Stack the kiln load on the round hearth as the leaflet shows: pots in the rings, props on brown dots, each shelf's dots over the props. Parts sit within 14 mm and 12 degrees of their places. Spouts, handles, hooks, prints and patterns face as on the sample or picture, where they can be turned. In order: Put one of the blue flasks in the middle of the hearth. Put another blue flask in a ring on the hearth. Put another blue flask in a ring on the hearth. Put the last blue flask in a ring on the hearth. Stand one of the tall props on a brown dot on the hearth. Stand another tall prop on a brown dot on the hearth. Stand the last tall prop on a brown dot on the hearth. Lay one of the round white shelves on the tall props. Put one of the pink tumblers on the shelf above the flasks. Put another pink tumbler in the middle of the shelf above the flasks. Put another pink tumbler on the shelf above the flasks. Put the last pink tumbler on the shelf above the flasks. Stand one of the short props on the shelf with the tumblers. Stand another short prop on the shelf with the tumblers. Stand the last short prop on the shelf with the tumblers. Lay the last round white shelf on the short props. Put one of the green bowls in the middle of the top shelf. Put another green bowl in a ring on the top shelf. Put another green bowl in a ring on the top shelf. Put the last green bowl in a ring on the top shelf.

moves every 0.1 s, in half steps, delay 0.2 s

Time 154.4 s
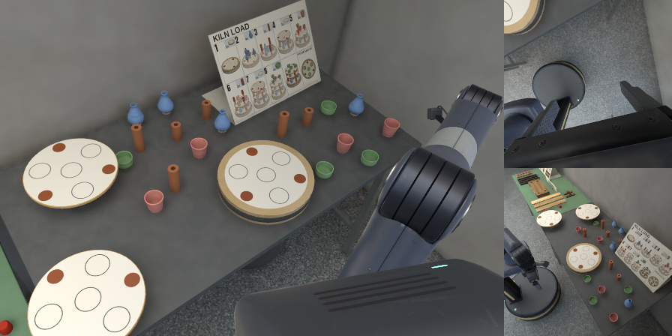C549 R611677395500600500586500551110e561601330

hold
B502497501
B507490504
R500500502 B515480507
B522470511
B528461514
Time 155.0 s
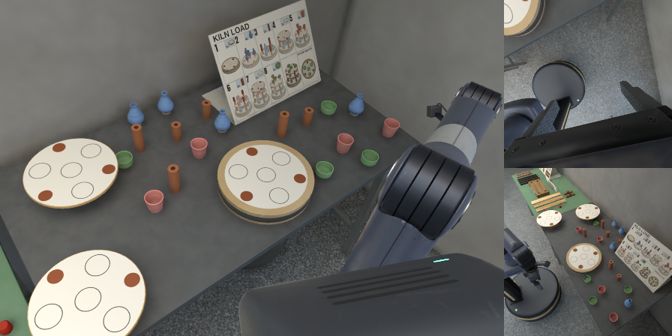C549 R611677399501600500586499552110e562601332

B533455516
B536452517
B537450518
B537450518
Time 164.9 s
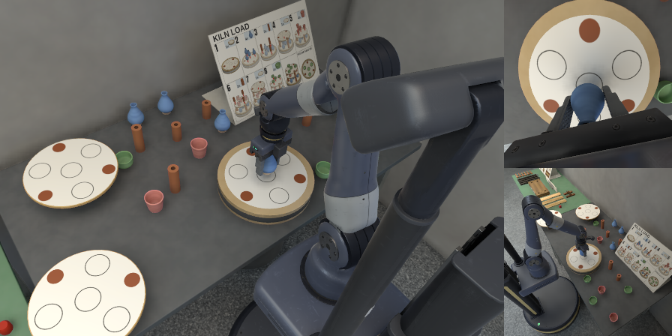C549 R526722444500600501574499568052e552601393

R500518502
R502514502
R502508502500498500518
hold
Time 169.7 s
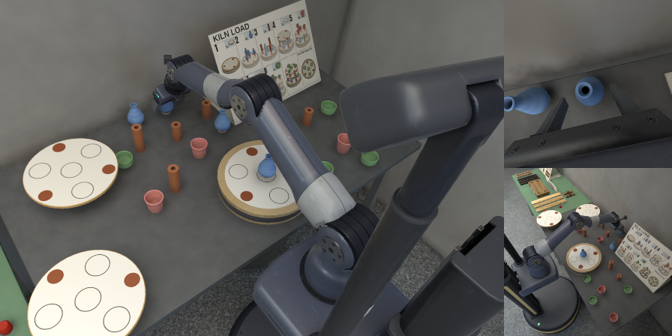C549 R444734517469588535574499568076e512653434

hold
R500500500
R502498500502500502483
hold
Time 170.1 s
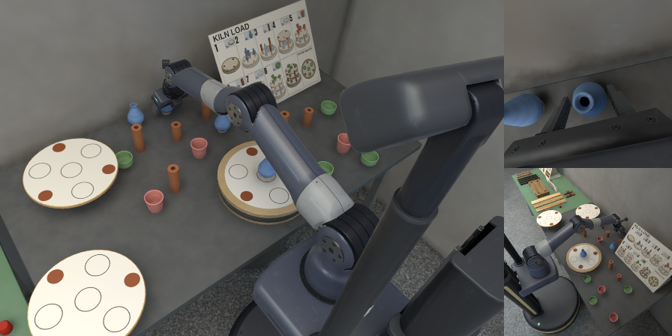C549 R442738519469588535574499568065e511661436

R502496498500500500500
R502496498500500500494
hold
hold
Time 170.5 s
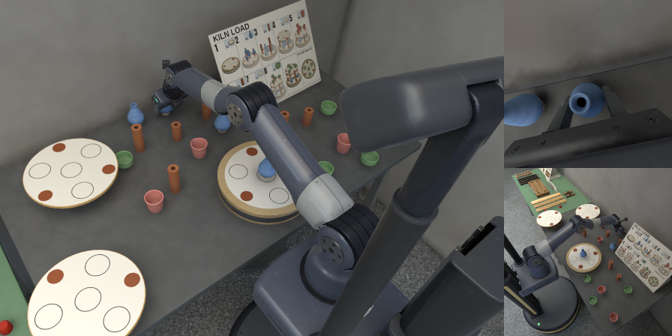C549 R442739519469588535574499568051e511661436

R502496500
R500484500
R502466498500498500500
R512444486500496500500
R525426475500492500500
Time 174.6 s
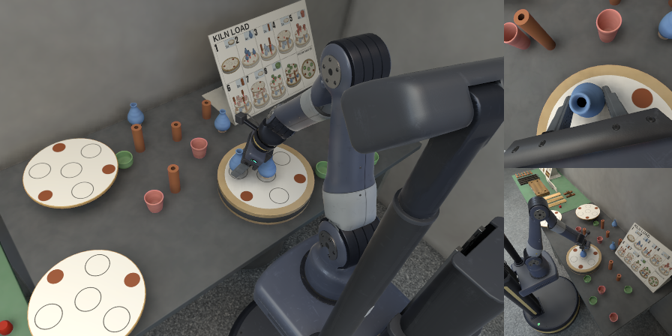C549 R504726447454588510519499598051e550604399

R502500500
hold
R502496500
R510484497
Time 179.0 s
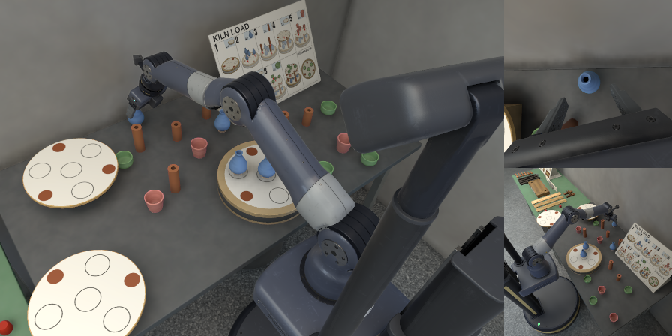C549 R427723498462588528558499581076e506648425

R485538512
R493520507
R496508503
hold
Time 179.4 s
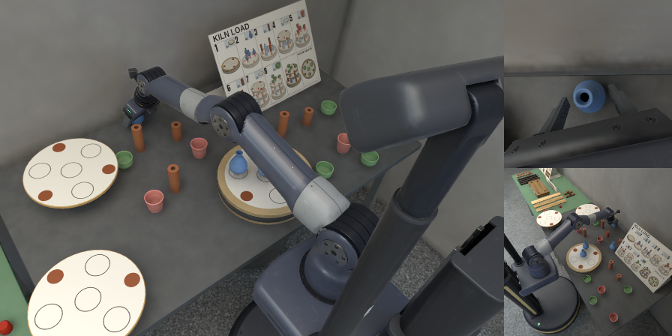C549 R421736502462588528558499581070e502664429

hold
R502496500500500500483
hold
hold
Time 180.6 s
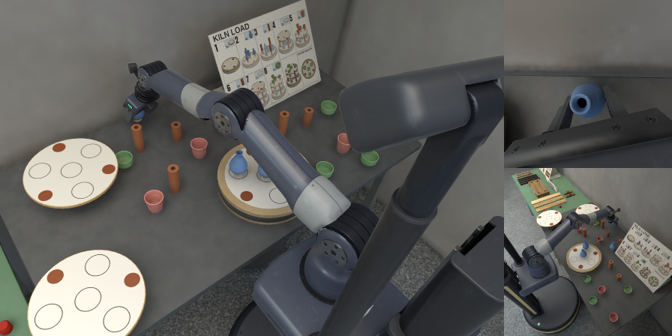C549 R423730502461588527555499584051e503661429

R594454465498468500500
R600464463500468500500
R602474460500468500500
R602478462498468498500
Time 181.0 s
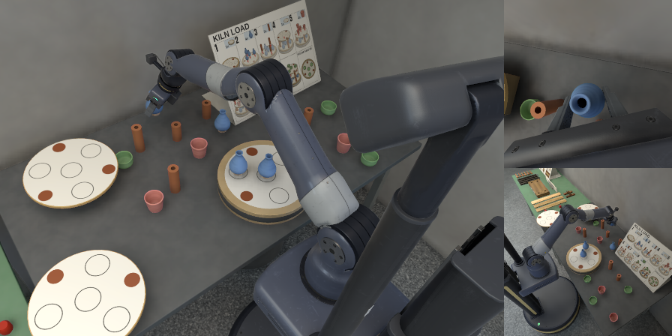C549 R441718495456588518535499594051e515638425

R602484462498468498500
R604488462500468500500
R606490460500468500500
R604492460500468498500
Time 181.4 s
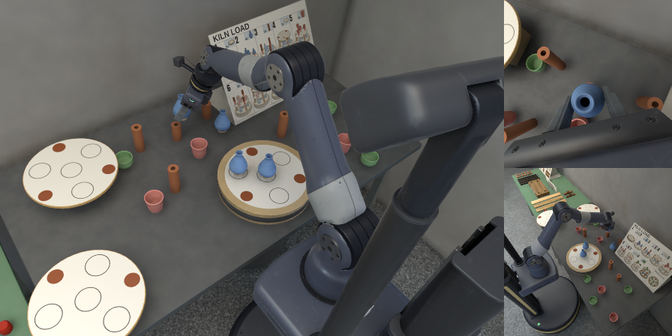C549 R463714487453588506512499599051e529623421

R604494462498468498500
R606496462498468500500
R606500462500468500500
R606502462500468498500
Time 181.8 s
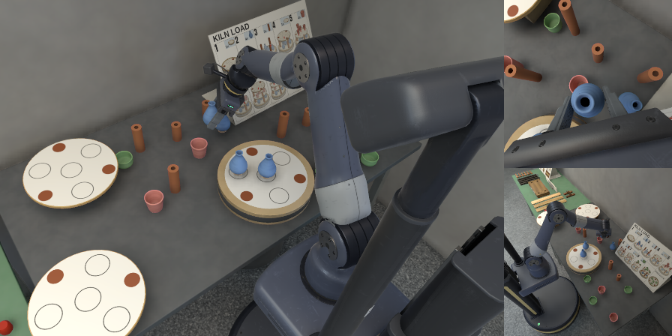C549 R486713478453588495488499599051e541615417

R606506462500468498500
R606508462500468498500
R606510462500466498500
R604516464498466498500
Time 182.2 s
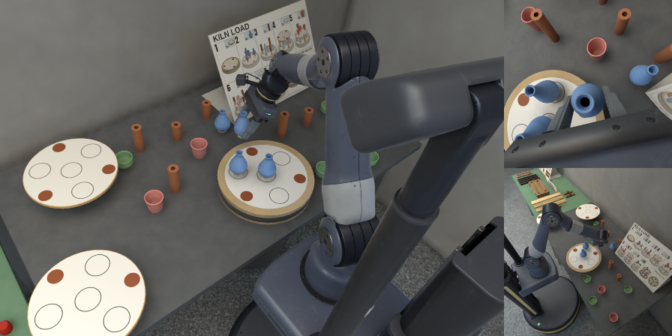C549 R509714470456588485464499593051e551611415

R597522467498472500500
R585526471500476500500
R558524478500484498500
R531522490
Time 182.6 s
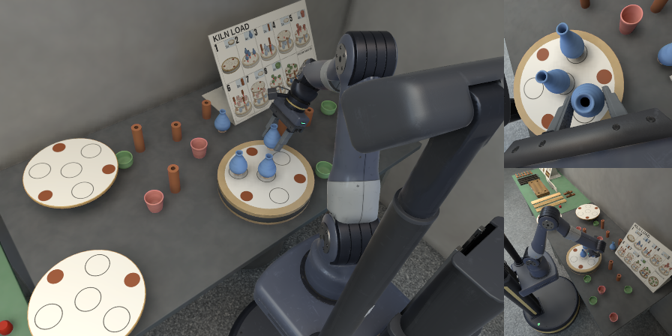C549 R531718462460588475444499583051e559610414

hold
R504504499
hold
hold
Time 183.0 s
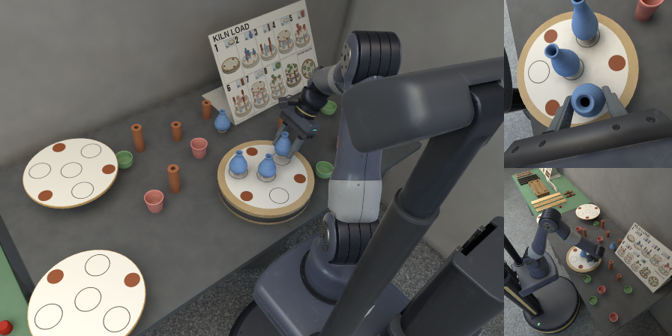C549 R537721460462588473440499580051e562611416

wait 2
R498498500
hold
R498500498
R500500498
hold
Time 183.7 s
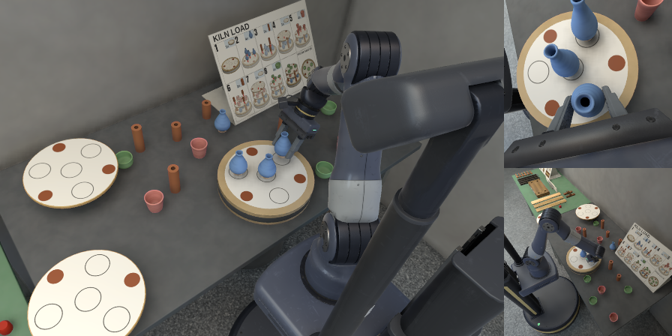C549 R536722460462589473440500580051e562611416

hold
R502508500
R502518500
R500520502
R500518502
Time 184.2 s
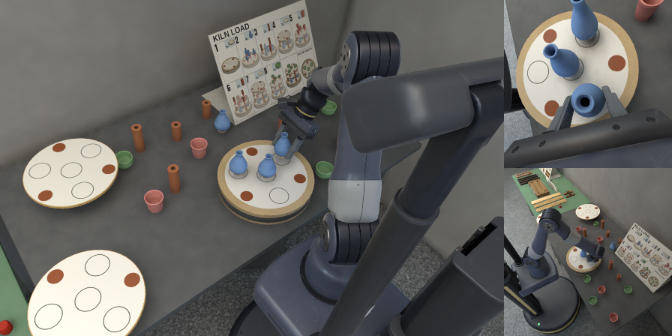C549 R536723460462589473440500580051e562611417

R502514500
R502510498500500500519
hold
hold
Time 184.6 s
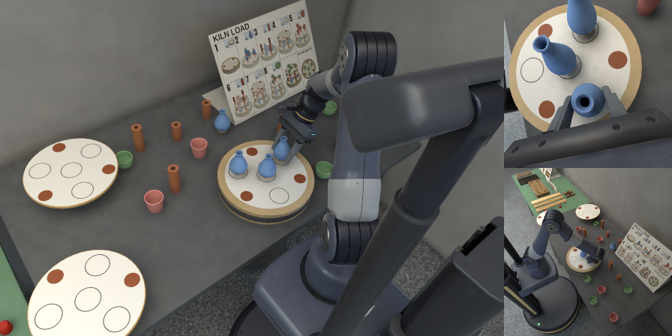C549 R536726460462588473440499580051e562613419

hold
R502496500
R509482505
R516462512
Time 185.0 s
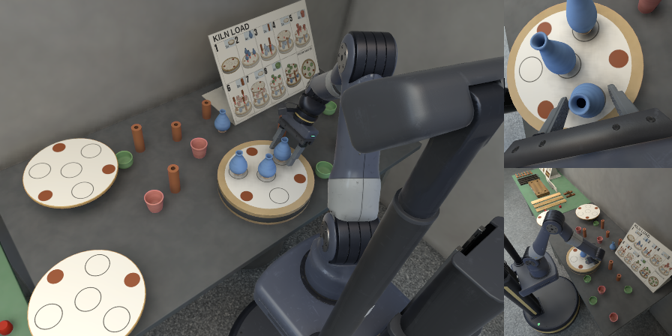C549 R536727460462588472440500580070e562613420

R527434521
R534416528502498500507
R521412538504494499500
R498424545505490495500
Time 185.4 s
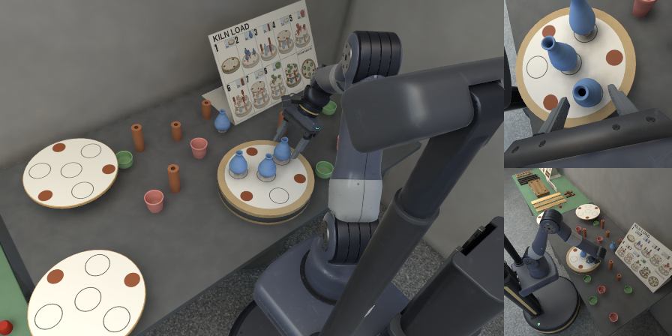C549 R539722462462588472440500580070e564611417

R460454550511482490500
R426482554517474488500
R411500556519470487500
R409508556520470487500
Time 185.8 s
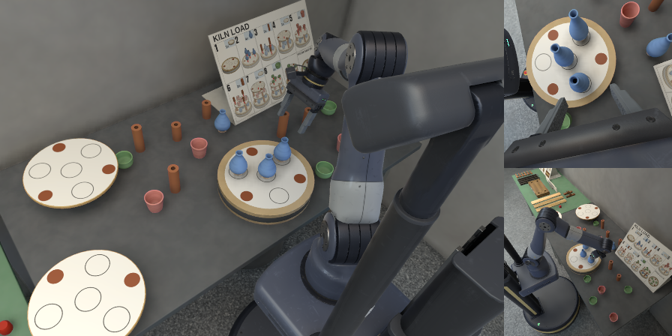C549 R539703472468591475434498575077e562609414

R406512555520470487500
R408516553520472487500
R408522553520472487500
R408526551520472487500
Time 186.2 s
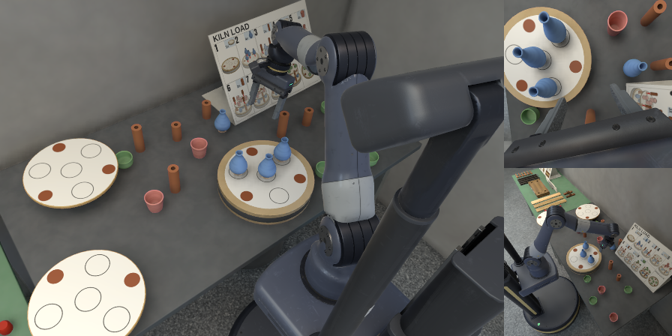C549 R519705485483597482418496558077e550615420

R414532548519472487500
R425538542519474487500
R451538527513482492500
R474530514506492497500
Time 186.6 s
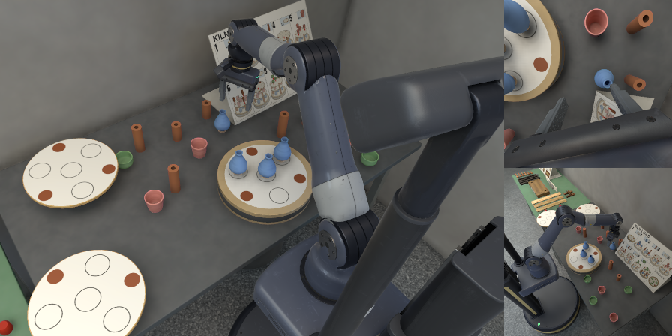C549 R499710496496600494408499538077e536625428

R493516505
R500504500502498502500
hold
hold
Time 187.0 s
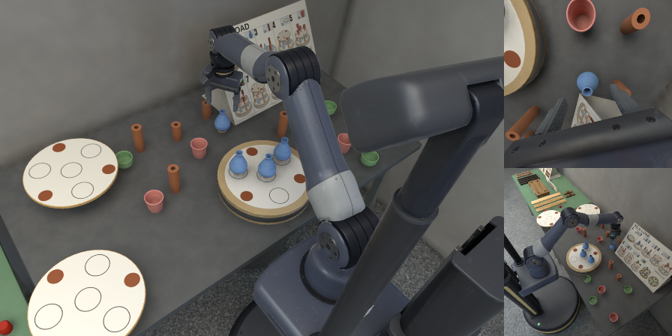C549 R491717501501600500405501530077e530632431

hold
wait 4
R502514500
R504534499
R504558499
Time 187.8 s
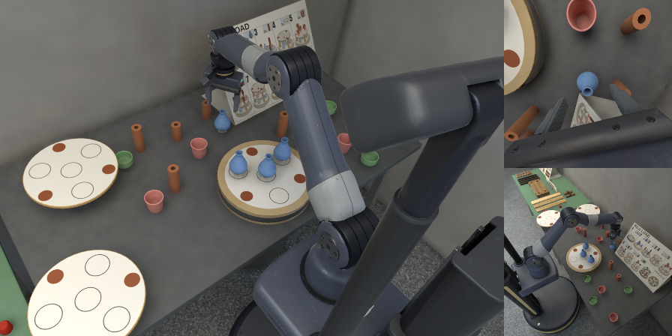C549 R492717501500600501404500529077e530631430

R502572498
R502570498
R502556498500502500489
R502538498
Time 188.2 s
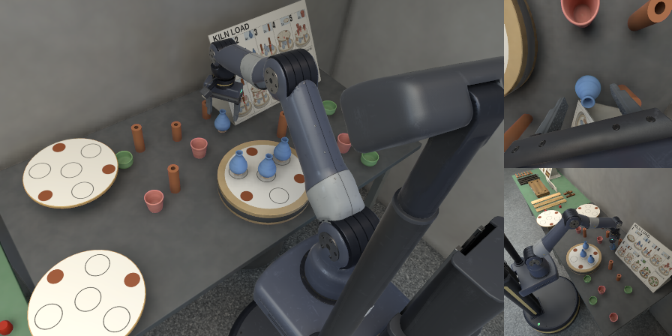C549 R492729501500600500404500529077e529636433

R500522500
hold
R502500500
R502498498500500500482
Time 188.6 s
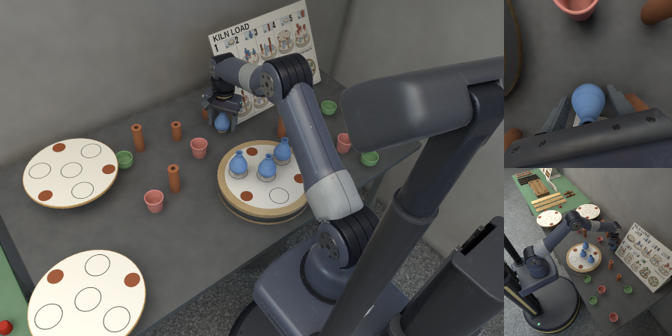C549 R492739501500600500405500530066e528640435

hold
hold
R502498500500498500492
R502496500
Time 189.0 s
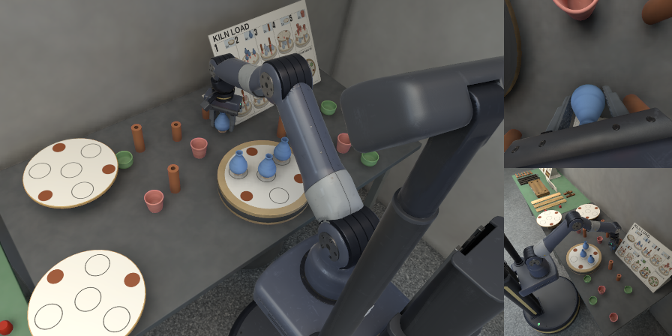C549 R492739501500600500405500530053e527640435

R502484500
R502466498
R505438491
R512416480
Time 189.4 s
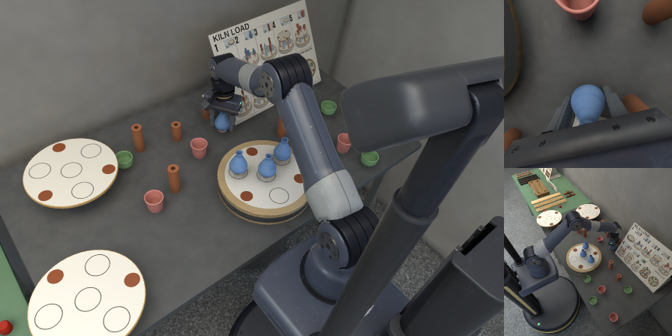C549 R492739501500600500404500529052e528639435

R521408463
R531412445
R539422432
R545432425
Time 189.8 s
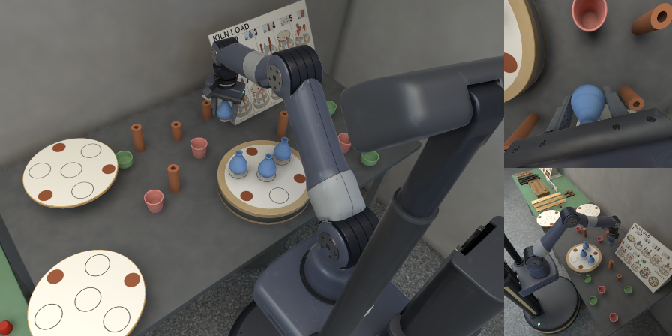C549 R494722496500600500404500529052e531629428

R548444419
R551450415
R555458410
R554464408
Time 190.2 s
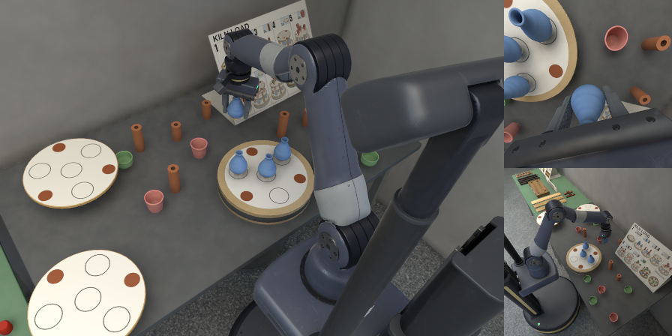C549 R503707481500600501404500529052e540613413

R554472408
R554478406
R554484406
R556492406
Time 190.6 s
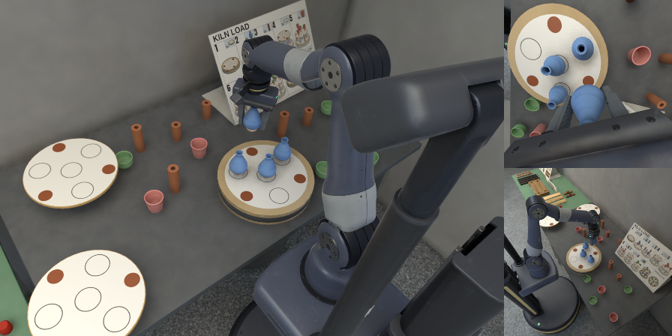C549 R515699460500600501404500529052e551602394

R556504406
R553518410
R546546421
R535570441
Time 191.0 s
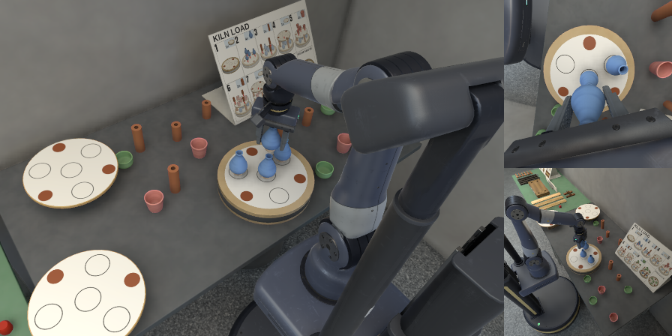C549 R527698440500600501404500529052e561597375

R522584465
R510584487
R504564497
R500540500
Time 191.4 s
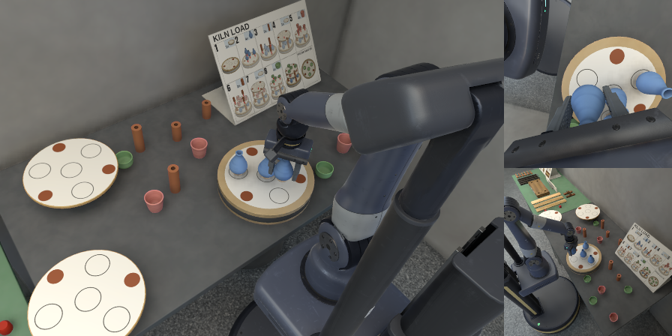C549 R534709427500600500404500529052e564597371

R500516500
hold
R502498500
hold
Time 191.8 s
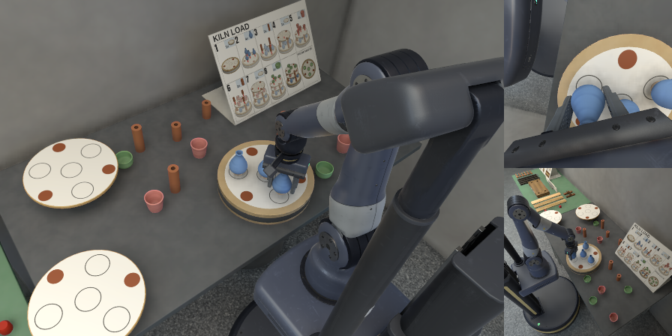C549 R535722426500600500404500529052e559598379

R500500500
R500508500
R500518500
R500522500
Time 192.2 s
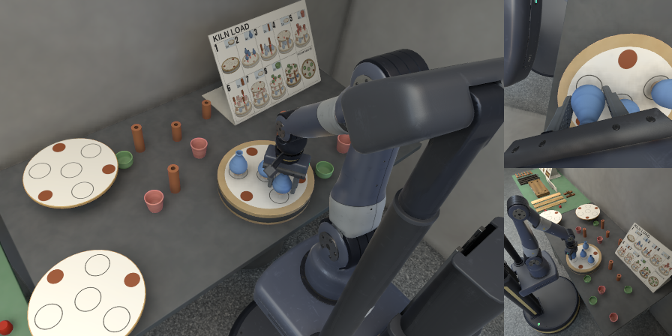C549 R535722426500600500404500529052e559598379

R500520500
R502514500
R502508500500502500518
hold
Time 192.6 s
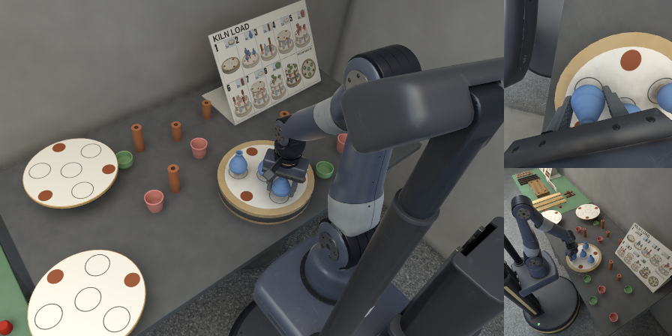C549 R535726426500600500404500529052e557598384

R500500500
hold
R500498500
R500482500
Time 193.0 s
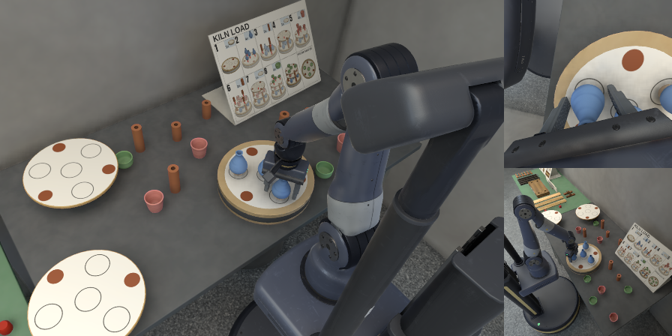C549 R535728426500600500405500530068e556599385

R500462500
R502434500
R498414500
R478412503500504500500
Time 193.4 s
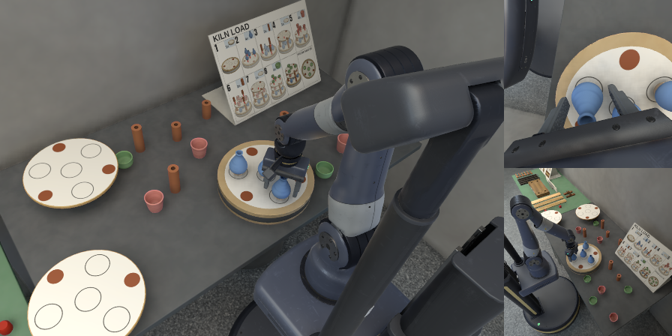C549 R535723426500600500405500530070e558598381

R453426508500510500483
R425454512500518500500
R407478512500524500500
R397494514498524500500
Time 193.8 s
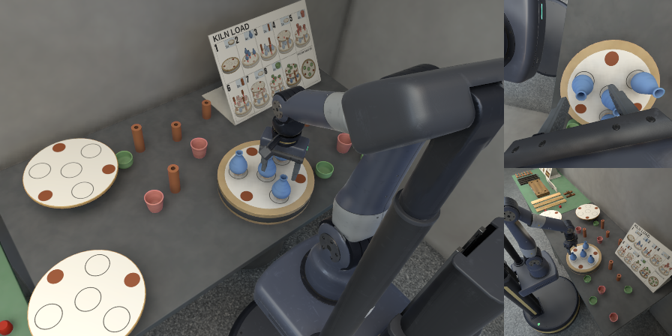C549 R530705427500600501406500534068e565597369

R397500516498524502500
R397504516500526502500
R397506514500526502500
R395512514500524502500
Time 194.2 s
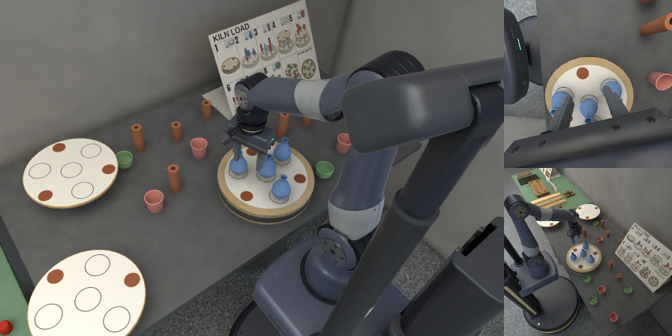C549 R511702429501600500412500548053e556598378

R399514515500524502500
R399518515500526500500
R401522515500526500500
R407530512500524502500
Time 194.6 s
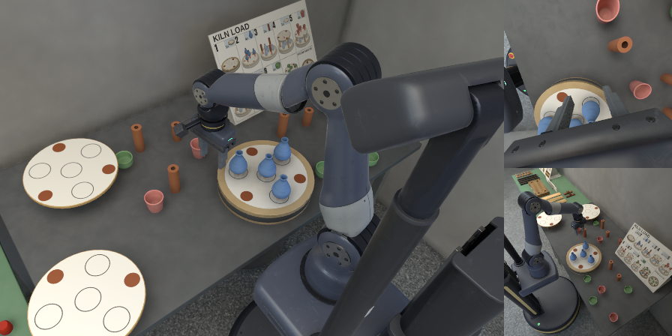C549 R485704433500600501425500566053e541602387

R419534511500522502500
R447532509500514502500
R472526504500506502500
R492514501
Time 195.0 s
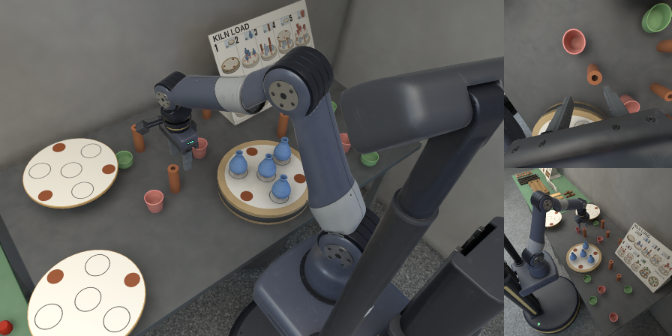C549 R465711436501600500438500579053e525611395

R500504500
hold
hold
R502520502
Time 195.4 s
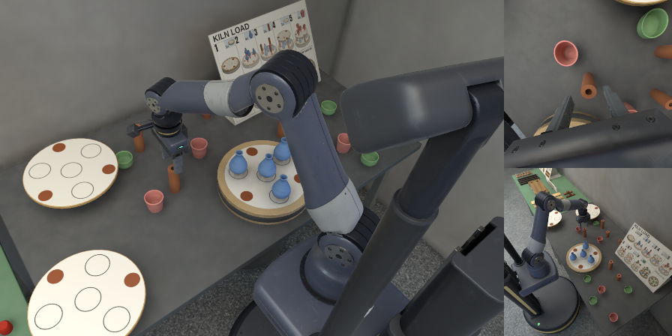C549 R461715436500600500440500580053e521613396

R502546502
R502564500
R502566500500500500489
R504554499
R502532500
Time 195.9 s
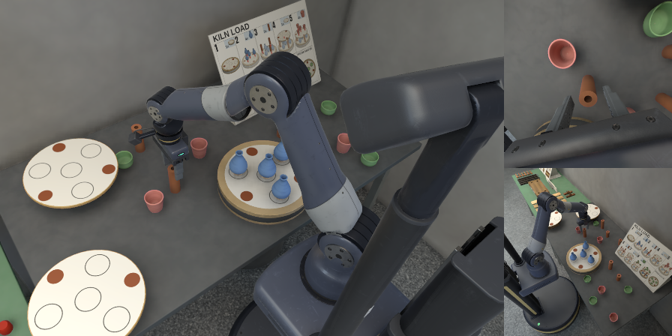C549 R461723437500600500440500580053e518616398

R502512500
hold
hold
R502498500500500502483
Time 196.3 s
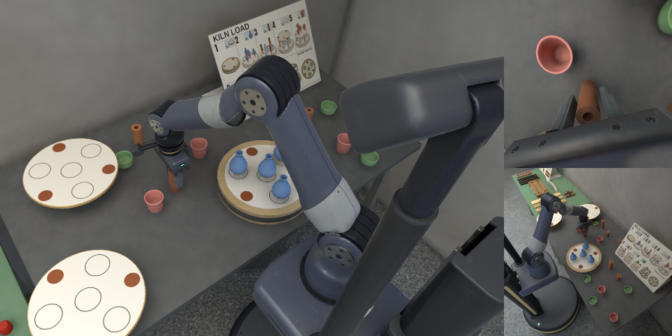C549 R461732437500600500440500580042e515619401

hold
R502498500500500500500
hold
R502498500500500500493
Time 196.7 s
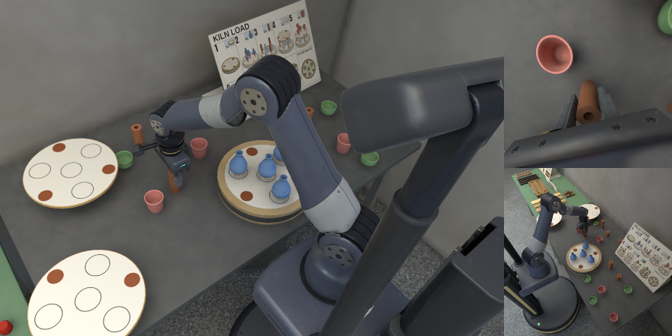C549 R461732437500600500440499580032e515619401

hold
R502496500
R502486500500500500504
R506470499
R527450494500504500500
